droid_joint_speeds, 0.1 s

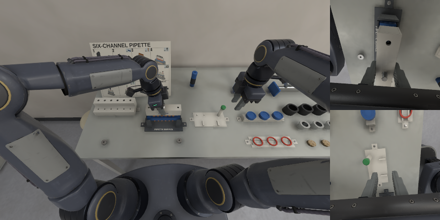R joints -9 -4 -15 105 -22 77 -87, 340 -332 977, 0 0 -100, -100 9 0, 30. L joints -14 28 28 101 -19 60 -45, 379 -31 927, -2 -25 -97, 100 -9 0, 33. Torso joints 404. Base. Head -6 55. Camera 43 -8 1406, 56 -6 -82, -10 -100 0

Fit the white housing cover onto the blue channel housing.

[0.00, 0.00, 0.00, 0.00, 0.00, 0.00, 0.00, 0.73, 0.02, 0.01, -0.01, 0.05, -0.01, -0.06, 0.00, 0.78, 0.000, 0.000, 0.000, 0.00, 0.00, 0.00]
